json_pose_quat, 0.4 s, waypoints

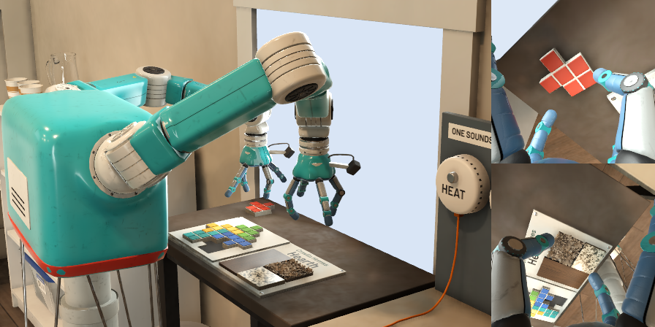R 410 -253 163, 0 0 -100, -97 24 0, 61, tips 0 -37 123, 96 0 108, 0 37 123, -96 0 108. L 527 234 60, -1 0 -100, 22 -98 0, 65, tips 0 39 123, 96 0 108, 0 -39 123, -94 0 110. Base. Camera -405 -1605 699, 43 87 -26, 89 -45 -2
{"right": {"position": [0.410, -0.253, 0.163], "rotation": [0.000, 0.617, -0.787, -0.001], "gripper": 0.061, "thumb": [0.000, -0.037, 0.123], "index": [0.096, 0.000, 0.108], "middle": [0.000, 0.037, 0.123], "ring": [-0.096, 0.000, 0.108]}, "left": {"position": [0.527, 0.234, 0.060], "rotation": [0.002, -0.994, -0.109, 0.004], "gripper": 0.065, "thumb": [0.000, 0.039, 0.123], "index": [0.096, 0.000, 0.108], "middle": [0.000, -0.039, 0.123], "ring": [-0.094, 0.000, 0.110]}, "base": [0.000, 0.000, 0.000]}

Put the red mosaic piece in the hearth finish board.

{"right": {"gripper": 0.062}, "left": {"position": [0.522, 0.227, 0.018], "rotation": [0.005, -0.995, -0.101, 0.001], "index": [0.096, 0.000, 0.109], "ring": [-0.098, 0.000, 0.107]}}
